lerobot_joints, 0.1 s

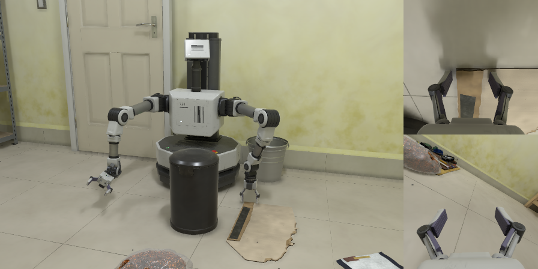R joints 91 14 85 159 -79 -28, 716 -330 174, 99 11 -8, 14 -85 50, 96. L joints 98 40 122 11 27 -50, 292 402 18, 0 0 -100, 0 100 0, 76. Torso joints 11. Camera 2243 675 930, -93 -27 -25, -28 96 1
{"right_j1.pos": 91.5, "right_j2.pos": 14.1, "right_j3.pos": 85.0, "right_j4.pos": 159.1, "right_j5.pos": -79.2, "right_j6.pos": -28.3, "right_grip.pos": 100, "left_j1.pos": 97.7, "left_j2.pos": 40.3, "left_j3.pos": 121.9, "left_j4.pos": 10.9, "left_j5.pos": 26.5, "left_j6.pos": -49.8, "left_grip.pos": 79, "t1.pos": 10.9}

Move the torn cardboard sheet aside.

{"right_j1.pos": 91.4, "right_j2.pos": 14.1, "right_j3.pos": 84.9, "right_j4.pos": 159.1, "right_j5.pos": -79.3, "right_j6.pos": -28.3, "right_grip.pos": 100, "left_j1.pos": 97.5, "left_j2.pos": 40.2, "left_j3.pos": 121.7, "left_j4.pos": 10.4, "left_j5.pos": 26.5, "left_j6.pos": -49.3, "left_grip.pos": 79, "t1.pos": 10.9}
